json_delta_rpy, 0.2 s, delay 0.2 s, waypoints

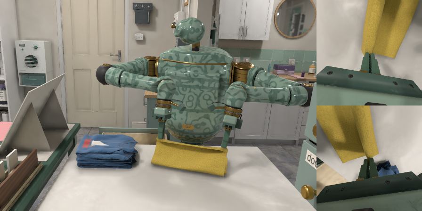R 435 -59 916, 21 0 -98, 98 1 21, 4. L 432 205 919, 18 -12 -98, -98 1 -18, 3. Base. Camera 1472 258 1346, -92 -29 -26, -31 95 3

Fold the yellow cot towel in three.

{"right": {"position": {"x": -25.4, "y": -0.2, "z": -19.2}, "rotation": {"roll": -0.3, "pitch": -1.7, "yaw": 0.0}, "grip": 0.06}, "left": {"position": {"x": -26.3, "y": 0.1, "z": -18.8}, "rotation": {"roll": -1.3, "pitch": -1.9, "yaw": 0.1}, "grip": 0.00}}
